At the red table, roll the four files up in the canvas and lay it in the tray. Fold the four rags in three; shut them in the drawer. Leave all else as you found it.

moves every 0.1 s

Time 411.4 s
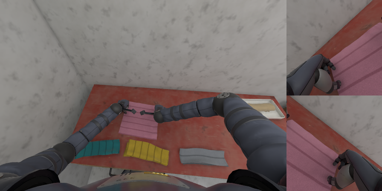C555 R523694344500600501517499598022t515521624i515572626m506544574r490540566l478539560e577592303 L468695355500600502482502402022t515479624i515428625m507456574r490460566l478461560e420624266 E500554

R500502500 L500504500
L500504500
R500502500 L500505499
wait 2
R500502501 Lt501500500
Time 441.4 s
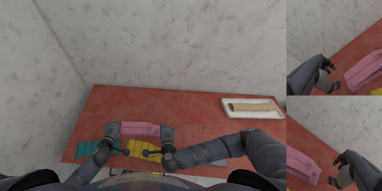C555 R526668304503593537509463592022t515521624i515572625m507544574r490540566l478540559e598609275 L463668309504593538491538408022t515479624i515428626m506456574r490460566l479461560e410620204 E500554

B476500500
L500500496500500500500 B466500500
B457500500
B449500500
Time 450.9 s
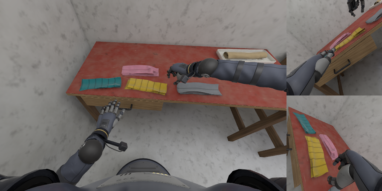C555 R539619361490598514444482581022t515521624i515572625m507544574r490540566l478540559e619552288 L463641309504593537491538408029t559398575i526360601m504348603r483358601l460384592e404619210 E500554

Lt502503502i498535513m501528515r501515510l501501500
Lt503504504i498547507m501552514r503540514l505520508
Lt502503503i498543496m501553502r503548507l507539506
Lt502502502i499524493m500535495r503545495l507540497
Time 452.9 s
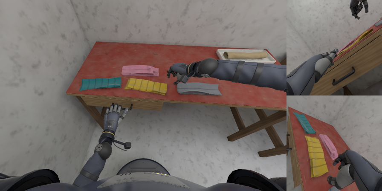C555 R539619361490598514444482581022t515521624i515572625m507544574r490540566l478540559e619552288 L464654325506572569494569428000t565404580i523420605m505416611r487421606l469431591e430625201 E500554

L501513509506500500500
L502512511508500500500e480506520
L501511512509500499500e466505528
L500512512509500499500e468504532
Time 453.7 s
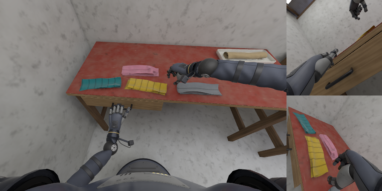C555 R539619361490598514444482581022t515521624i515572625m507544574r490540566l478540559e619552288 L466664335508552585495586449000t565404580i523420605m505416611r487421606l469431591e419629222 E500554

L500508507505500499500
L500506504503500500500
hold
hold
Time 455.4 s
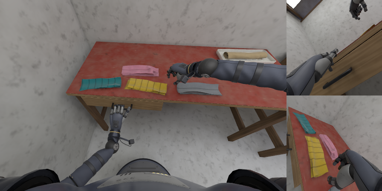C555 R539619361490598514444482581022t515521624i515572625m507544574r490540566l478540559e619552288 L466666338508547588496588453000t565404580i523420605m504429618r487421606l470441597e419629227 E500554

L500501501m500499502l501503501
L500502503m500498502l501503501
L500503504m500498502l500503501
L501503504m500498502l500501501
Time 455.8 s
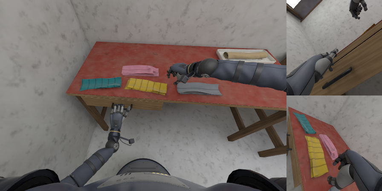C555 R539619361490598514444482581022t515521624i515572625m507544574r490540566l478540559e619552288 L466667339508547588496588453000t565404580i523420605m504428621r487421606l472444598e419630228 E500554

L501504505m500498502l500500502
L500504505m500498502l500499502
L500503505m500498502l500499502
L500503505m500498502l500498502
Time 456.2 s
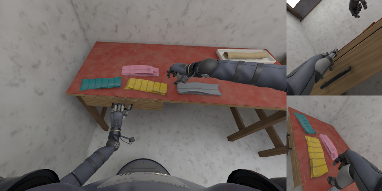C555 R539619361490598514444482581022t515521624i515572625m507544574r490540566l478540559e619552288 L466668341508547588496588453000t565404580i523420605m504425624r487421606l472444601e420630230 E500554

L500504505m500498502
L500504505m500498501l499498502
L500503505l499498502
L500503505l499498502
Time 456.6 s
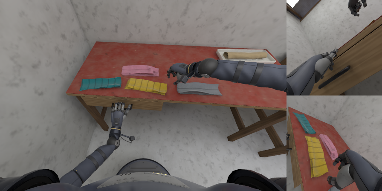C555 R539619361490598514444482581022t515521624i515572625m507544574r490540566l478540559e619552288 L466669343508547588496588453000t565404580i523420605m504422625r487421606l471441603e421630232 E500554

L500503505l500498502
L500504504l500497501
L500505503l500497501
L500506503l500497501
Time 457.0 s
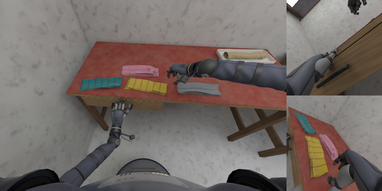C555 R539619361490598514444482581022t515521624i515572625m507544574r490540566l478540559e619552288 L466670345508547588496588453000t565404580i523420605m504422625r487421606l471438605e421631235 E500554

L500506503
L500506503l500499501
L500506502l500499501
L500506501l500499501
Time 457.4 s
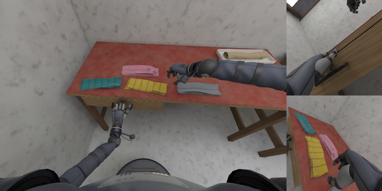C555 R539619361490598514444482581022t515521624i515572625m507544574r490540566l478540559e619552288 L466673346508547588496588453000t565404580i523420605m504423625r487421606l471436606e422631237 E500554

L500506501l499498501
L500507500m500499501l499498501
L500507500l499498501
L500507501m501498502l500498501
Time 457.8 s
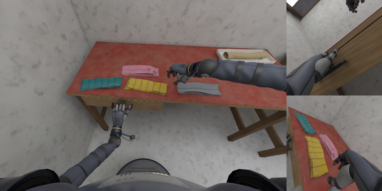C555 R539619361490598514444482581022t515521624i515572625m507544574r490540566l478540559e619552288 L466675346508547588496588453000t565404580i523420605m504422625r487421606l470433608e423631238 E500554

L500507501l500498501
L500507501l500498501
L500507502m500498500l500498501
L500508502m499498499l500498501
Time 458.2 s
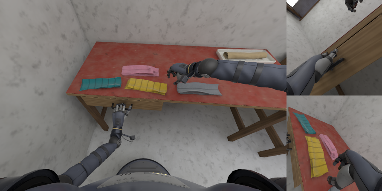C555 R539619361490598514444482581022t515521624i515572625m507544574r490540566l478540559e619552288 L466677346508547588496588454000t565404580i523420605m505423626r487421606l470429609e424631240 E500554

L500509501m499497499l500498501
L500509501m498497499l499498501
L500509501
L500510501m499499501l499501501
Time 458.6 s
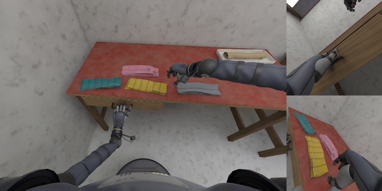C555 R539619361490598514444482581022t515521624i515572625m507544574r490540566l478540559e619552288 L466679347507546588495589454000t565404580i523420605m503421624r487421606l469422610e425631241 E500554

L499511501m500501502
L500501501500500500500m502504502l500504501
L500499501499500499500m503504502l499504501
Lm503503501l500503501
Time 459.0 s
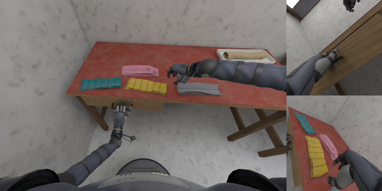C555 R539619361490598514444482581022t515521624i515572625m507544574r490540566l478540559e619552288 L466679346507546588494589454000t565404580i523420605m504425626r487421606l468420610e425631241 E500554

Lm502499501l501503501
Lm500494500l501503501
Lm498495499l501502501
L499503500i499513493m498491488r500514492l501505498
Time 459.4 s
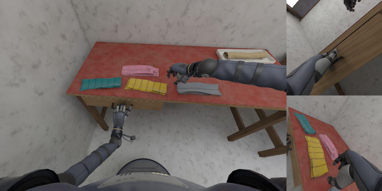C555 R539619361490598514444482581022t515521624i515572625m507544574r490540566l478540559e619552288 L466679347507546588495589454000t565404580i523420605m505425625r487421606l468418611e425631241 E500554

L499504500499500499500m499491486l500512488
L499505499i500512492r501513492l499513480
L499505497i500503498m501510490r501503498l501524476
L499503496500500499500t499500500i500503497m501509493r500503498l501513486
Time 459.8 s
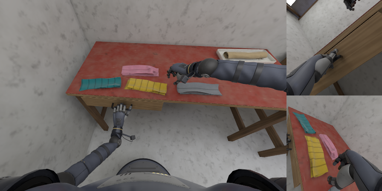C555 R539619361490598514444483581022t515521624i515572625m507544574r490540566l478540559e619552287 L466680347508548588495588453000t565404580i523433597m505419610r488436597l469432595e425631241 E500554

L499503493500499499500i500504497m500507495r500503497l500508492
L499505491m500506496r500504496l500505494
L499505491t497499499i500505496m500506496r500504496
L499505492t496498499i500504496m500506496r500504496l500505496
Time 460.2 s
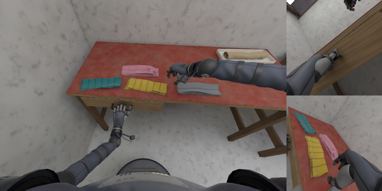C555 R539619361490598514444483581022t515521624i515572625m507544574r490540566l478540559e619552287 L466680347510548587495588452000t563403579i523438594m505430602r488440594l470438589e424631242 E500554

L499505492501498499500t496498499m500505496
L499505492t499500500i500503497r500502498
L498505492t502501501i500503497m500503497r500502497
Lt503502501m500503497r500502497
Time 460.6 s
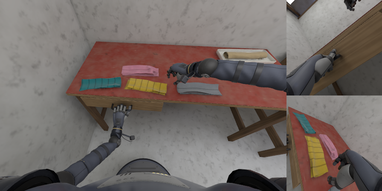C555 R539619361490598514444482581022t515521624i515572625m507544574r490540566l478540559e619552287 L466681347510548587495588452000t560402578i523442589m505435598r488443590l470437588e424631242 E500554

Lt504502501i500502497m500503497r500502497
Li500502497m500503497r500502497
L499505492i500502497m500503497
L499505489i500502497m500503497r500502497
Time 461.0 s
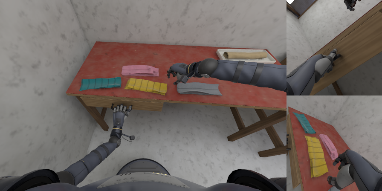C555 R539619361490598514444483581022t515521624i515572625m507544574r490540566l478540559e619552287 L466681347510548587495587452000t563403579i523444586m505439594r488445586l470437588e424631242 E500554

L498505487i500502497m500503497r500502497
L498505486m500503497
L498505487i500502497m500502497r500502497
L498504487i500502497m500502497
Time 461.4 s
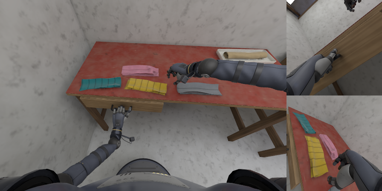C555 R539619361490598514444482581022t515521624i515572625m507544574r490540566l478540559e619552288 L466681345510549587495587452000t563403579i522446583m505442590r488447583l470438588e423631240 E500554

L498504486i500502497m500502497r500502497
L498505486i500502497m500502497
L499505486i500502497m500502497r500501497
L499504486m500502497r500501497
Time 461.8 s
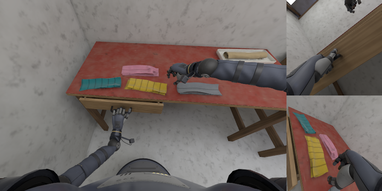C555 R539619361490598514444482581022t515521624i515572625m507544574r490540566l478540559e619552287 L466681342510548587496587452000t563403578i522447581m505445587r488449580l470438588e422631238 E500554

L499504487i500501497m500502497
L498505487i500501497m500502497r500501497
L498505486i500501497m500502497
L499505486i500501497m500501497r500501497
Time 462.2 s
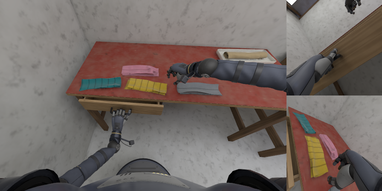C555 R539619361490598514444483581022t515521624i515572625m507544574r490540566l478540559e619552287 L466680340510548587496587452000t564403578i522448579m505447583r488449578l470439587e421631236 E500554

L499505486i500501497m500501497
L498505486i500501497m500501497r500501497
L498505486i500501497m500501497
L499505487i500501497m500501497r500501497
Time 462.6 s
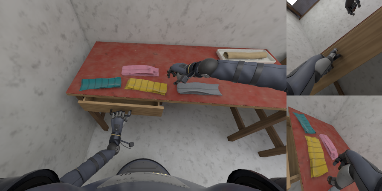C555 R539619361490598514444483581022t515521624i515572625m507544574r490540566l478540559e619552287 L465680337510548587496587452000t564403578i522448577m505448579r488450576l470439587e421630234 E500554

L499505487i500501497m500501497
L499505486i500501497m500501497r500501497
L499505486m500501497
Li500501497m500501497
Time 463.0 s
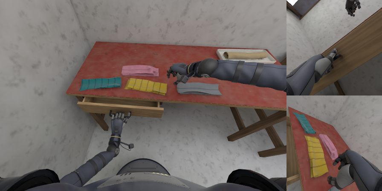C555 R539619361490598514444483581022t515521624i515572625m507544574r490540566l478540559e619552287 L465680335510548587496587452000t564403578i522448576m505449575r488450575l470440587e420630232 E500554

L499505491m500501497r500501497
Li500501497m500500497
Lm500500497
L499505491i500501497m500500497r500501497
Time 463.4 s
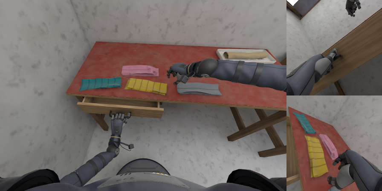C555 R539619361490598514444483581022t515521624i515572625m507544574r490540566l478540559e619552287 L465680334510548587497587452000t563403578i522448575m505449572r488450573l470441586e420630232 E500554

L499505488m500500497
L498505484i500501497m500500497
L498505479m500500497r500501497l500502499
L498505475i500501497m500500497e502499483
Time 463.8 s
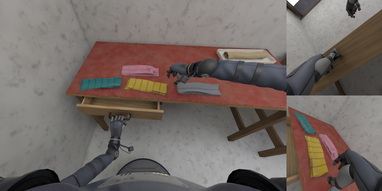C555 R539619361490598514444483581022t515521624i515572625m507544574r490540566l478540559e619552287 L465680330510549587497587452000t563402578i523448573m505449569r488450572l470442586e419630230 E500554

L497505473m500500497
L497505473i500501497m500500497
L497505473r500500497l500502499
L497504474m500500497
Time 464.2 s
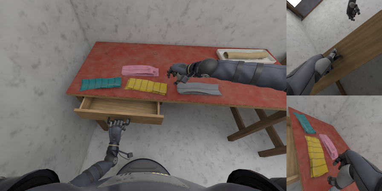C555 R539619361490598514444483581022t515521624i515572625m507544574r490540566l478540559e619552287 L464680322510549587497587452000t563402578i523448572m505448567r488450570l470443585e417629224 E500554

L497504473i500501497
L497504473r500500497
L497504473m500500497l500501499
L497504474i500500497
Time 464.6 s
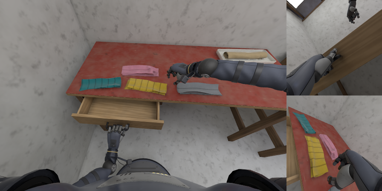C555 R539619361490598514444483581022t515521624i515572625m507544574r490540566l478540559e619552287 L463680314510549587497587452000t563402578i523449571m505448566r488450569l470444584e415627219 E500554

L497504474l500501499
L497504474m500500497r500500497l500501499
L497503473i500500497
L497503473l500501499
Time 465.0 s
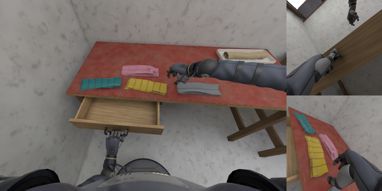C555 R539619361490598514444483581022t515521624i515572625m507544574r490540566l478540559e619552287 L463680306510549587497587451000t563402578i523448569m505449566r488450567l470444583e413625214 E500554

L497503474l500501499
L497503475i500500497m500500497r500500498l500501499e503497486
L498503479l500501499
L498503483r500500498l500501499
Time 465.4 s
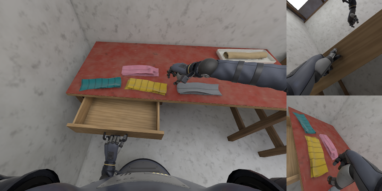C555 R539619361490598514444483581022t515521624i515572625m507544574r490540566l478540559e619552287 L462680299510549587497587452000t563403578i523448568m505449565r488450567l470445582e413623209 E500554

L498503488r500500498l500501499
L499503491i500500497l500501499
Lm500500497r500500498l500501499
hold
L499503492r500500498l500501499
L499503490r500500498
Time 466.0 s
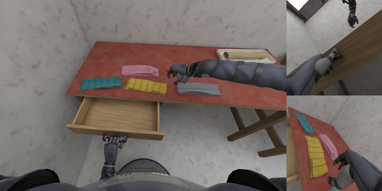C555 R539619361490598514444483581022t515521624i515572625m507544574r490540566l478540559e619552287 L462680299510548587497587452000t563403578i522448567m505449565r488450566l470446581e413623209 E500554

L498503488l500501499
L498503486r500500498l500501499
L498503486i500500497
L498503487m500500497r500500498l500501499
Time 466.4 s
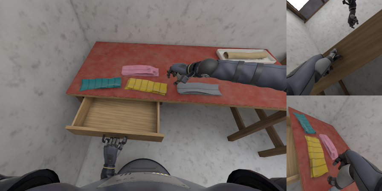C555 R539619361490598514444483581022t515521624i515572625m507544574r490540566l478540559e619552287 L462680296510548587497587452000t563403578i522448567m505450565r488450565l471447580e412622208 E500554

L498503487
L498503487r500500498l500501499
L498504487l500501499
L498504486r500500498
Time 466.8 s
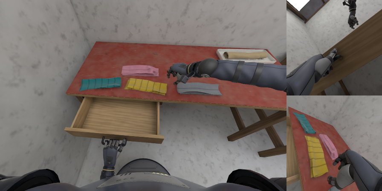C555 R539619361490598514444483581022t515521624i515572625m507544574r490540566l478540559e619552287 L462680294510548587497588452000t563403578i522448566m505450564r488450564l471448580e412622207 E500554

L498504486l500501499
L498504486r500500498
L498504487l500501499
L498504486r500500498l500501499
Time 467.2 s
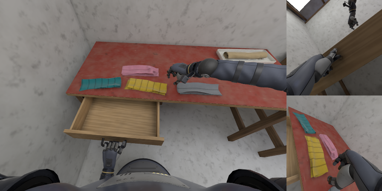C555 R539619361490598514444483581022t515521624i515572625m507544574r490540566l478540559e619552287 L461680291510548587497587452000t563403578i522448566m505450564r488450564l471448579e411621205 E500554

L498504486
L498504487l500501499
L498504487i501500497
L498504487l500501499
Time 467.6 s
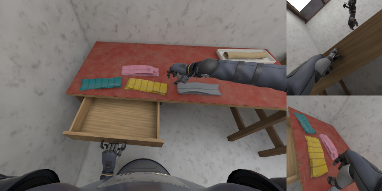C555 R539619361490598514444483581022t515521624i515572625m507544574r490540566l478540559e619552287 L461680289510548587497587452000t563403578i523448566m505450564r488450564l471449578e411621204 E500554

L498504486m500500497
L498504486r500500498l500501499
L498504486
L498504487l500501499
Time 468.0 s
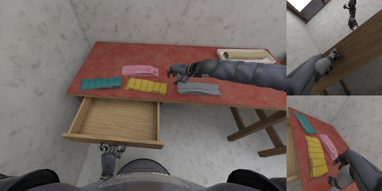C555 R539619361490598514444483581022t515521624i515572625m507544574r490540566l478540559e619552287 L461680286510549587497587452000t563403578i523448565m505451563r488450564l471449578e410620203 E500554

L498504487r500500498
L498504487l500501499
L498504486
L498504486l500501499
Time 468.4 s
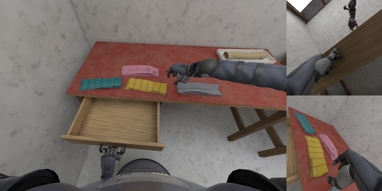C555 R539619361490598514444483581022t515521624i515572625m507544574r490540566l478540559e619552287 L461680284510549587497587452000t563403578i523448565m505451563r488450563l471450577e410619202 E500554

L498504486r500500498
L498504487l500501499
L498504487
L498504486
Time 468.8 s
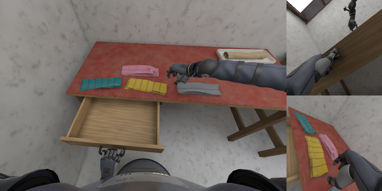C555 R539619361490598514444483581022t515521624i515572625m507544574r490540566l478540559e619552287 L461680281510548587496587452000t563403578i523448565m505451563r488450563l471450577e410619201 E500554

L498504486m500499497l500501499
L498504486
L498504487
L498504487r500500498l500501499
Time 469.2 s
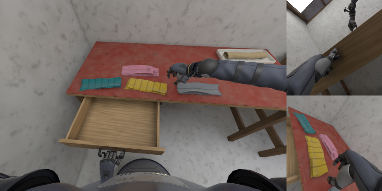C555 R539619361490598514444483581022t515521624i515572625m507544574r490540566l478540559e619552287 L460680279510549587496587452000t563403578i523448565m505451563r488450563l471451577e409618200 E500554

L498504486
L498504486
L498504486i500500497l500501499
L498504487
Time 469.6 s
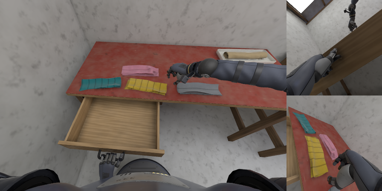C555 R539619361490598514444483581022t515521624i515572625m507544574r490540566l478540559e619552287 L460680276510549587496587452000t563403578i523448565m505451563r488451563l471451576e409617199 E500554

L498504487
L498504487r500500498l500501499
L498504486e507500493
L498504486
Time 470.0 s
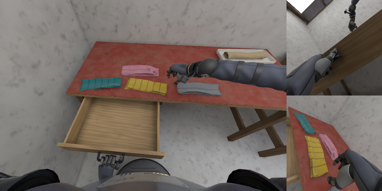C555 R539619361490598514444483581022t515521624i515572625m507544574r490540566l478540559e619552287 L460680274510549587497587452000t564403578i523448564m505451563r488451563l471451576e410617198 E500554

L498504486l500501499
L498504487
L498504487
L498504486
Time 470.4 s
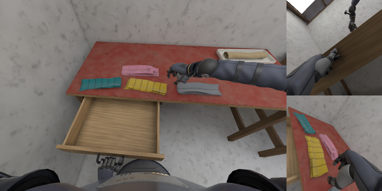C555 R539619361490598514444483581022t515521624i515572625m507544574r490540566l478540559e619552287 L460679271510549587497587452000t564403578i523449564m505451563r488451563l471452576e410616196 E500554

L498504486l500501499
L498504486
L498504487
L498504487r500500498
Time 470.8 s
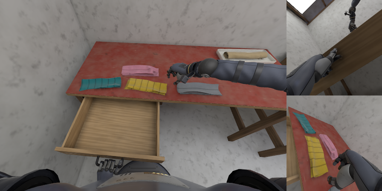C555 R539619361490598514444483581022t515521624i515572625m507544574r490540566l478540559e619552287 L460679269510549587497587452000t564403578i523449564m505451563r488451563l471452576e409616196 E500554

L498504486
L498504486
L498504486
L498504487
